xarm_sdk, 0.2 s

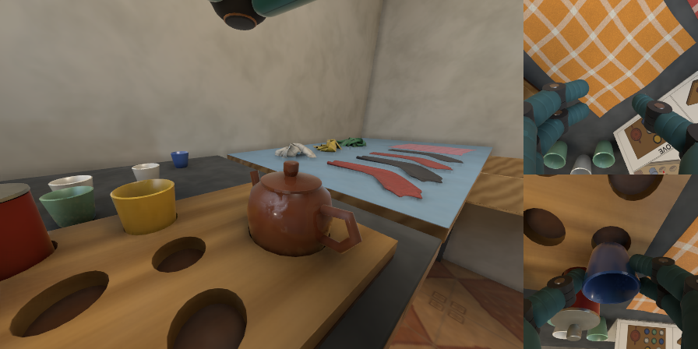R 317 77 882, 35 12 -93, -33 94 -1, 40, tips 0 -29 145, 12 24 147, -12 30 146. L 424 282 975, 1 0 -100, 69 72 1, 38, tips 0 28 146, 12 -27 147, -12 -27 147. Base. Head -35 17. Camera 170 -54 943, 78 -55 -29, -58 -81 0
right.set_servo_cartesian([316.7, 76.6, 882.4, -179.7, 21.8, -160.6])
right.set_gripper_position(266)
right.move_thumb(0.0, -29.5, 145.4)
right.move_index(11.5, 24.0, 146.8)
right.move_middle(-11.5, 30.2, 146.3)
left.set_servo_cartesian([424.4, 281.9, 974.7, 179.4, 0.4, 136.1])
left.set_gripper_position(254)
left.move_thumb(0.0, 27.8, 145.8)
left.move_index(11.5, -27.0, 146.6)
left.move_middle(-11.5, -27.0, 147.0)
base.move(0.0, 0.0, 0.0)
head.move(-35.4, 17.1)

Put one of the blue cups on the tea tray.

right.set_servo_cartesian([316.7, 76.6, 877.4, -179.7, 21.8, -160.6])
right.set_gripper_position(163)
right.move_thumb(0.0, -21.2, 144.0)
right.move_index(11.5, 17.9, 145.5)
right.move_middle(-11.5, 24.0, 145.5)
left.set_gripper_position(257)
left.move_thumb(0.0, 27.6, 145.7)
left.move_index(11.5, -27.5, 147.3)
left.move_middle(-11.5, -27.1, 146.9)
base.move(0.0, -0.1, 0.0)
head.move(-35.3, 17.1)
